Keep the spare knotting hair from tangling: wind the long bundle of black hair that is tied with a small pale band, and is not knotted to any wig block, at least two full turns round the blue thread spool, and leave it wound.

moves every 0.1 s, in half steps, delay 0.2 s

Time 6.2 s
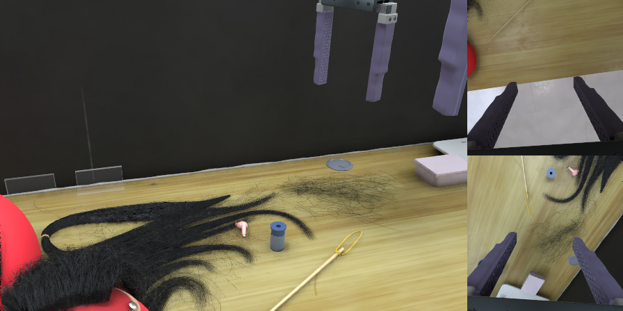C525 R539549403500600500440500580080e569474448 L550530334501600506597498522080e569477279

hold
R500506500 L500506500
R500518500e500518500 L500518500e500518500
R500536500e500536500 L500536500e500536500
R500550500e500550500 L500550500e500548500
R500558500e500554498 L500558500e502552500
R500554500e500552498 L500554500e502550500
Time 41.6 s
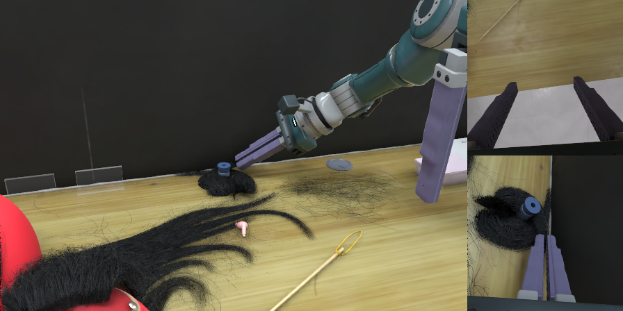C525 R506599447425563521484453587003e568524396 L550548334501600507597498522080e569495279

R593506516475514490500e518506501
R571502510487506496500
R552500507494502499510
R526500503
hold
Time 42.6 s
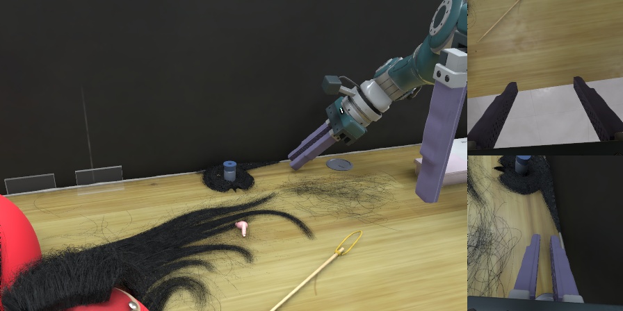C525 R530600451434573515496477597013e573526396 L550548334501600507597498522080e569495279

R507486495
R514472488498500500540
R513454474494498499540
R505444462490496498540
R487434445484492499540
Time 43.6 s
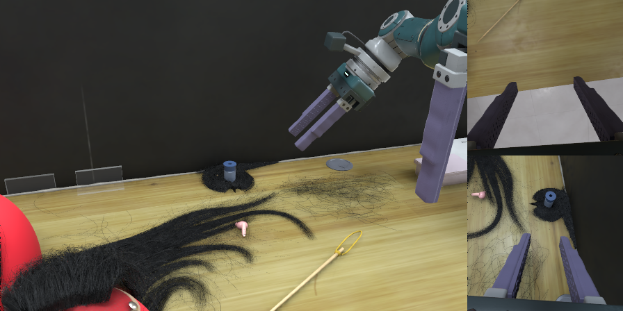C525 R528581436435576499490492599045e570523383 L550548334501600506597498522080e569495279

R489482480e478488496
R495492491498498502500
hold
hold
hold
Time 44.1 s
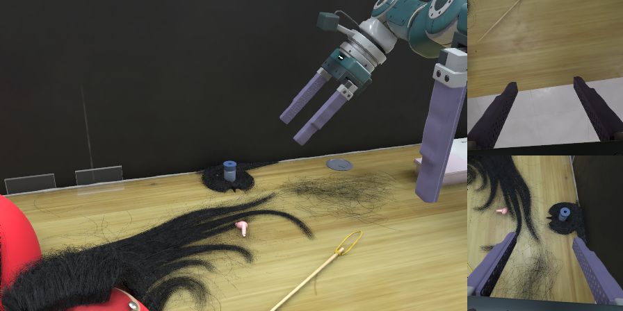C525 R525575429436576491486500599080e566520380 L550548334501600507597498522080e569495279

hold
hold
hold
hold
hold
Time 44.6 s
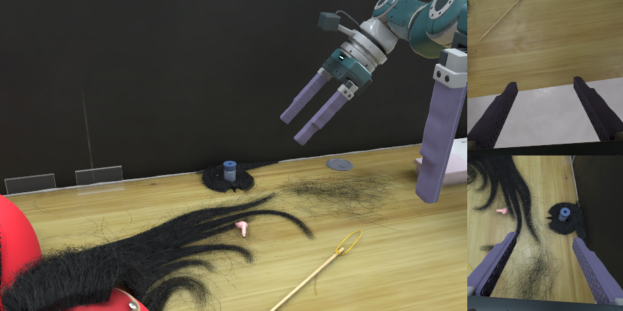C525 R525575429436576491486500599080e566520380 L550548334501600507597498522080e569495279

hold
hold
hold
hold
hold
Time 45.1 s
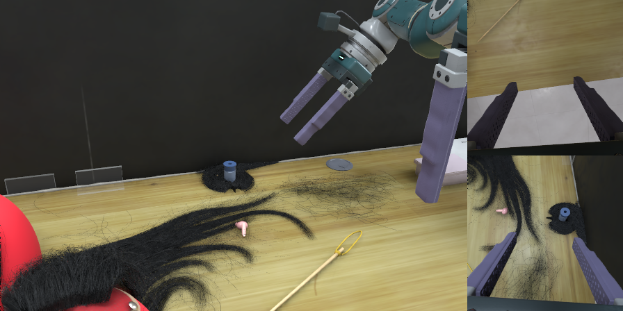C525 R525575429436576491486500599080e566520380 L550548334501600507597498522080e569495279

done
